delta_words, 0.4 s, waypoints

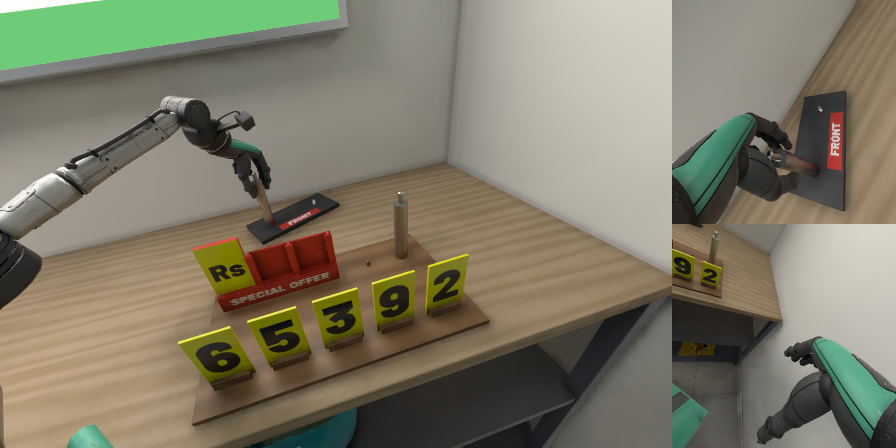R 313 83 -132, 0 100 0, 33 0 94, 96, tips 15 -12 123, 21 106 124, 4 106 125, -13 107 122, -28 104 102. L -225 238 577, 1 100 -1, -28 -1 -96, 31, tips 15 -24 124, 24 -70 125, 6 -69 125, -10 -41 61, -22 -40 55. Base. Head 30 18. Camera 357, -8 53 84, 99 14 0

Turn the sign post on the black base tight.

R right 0 L right 1 down 1 ccw 47 open 1t500500500i500500500m500500501r500502504l500500504 B500500500
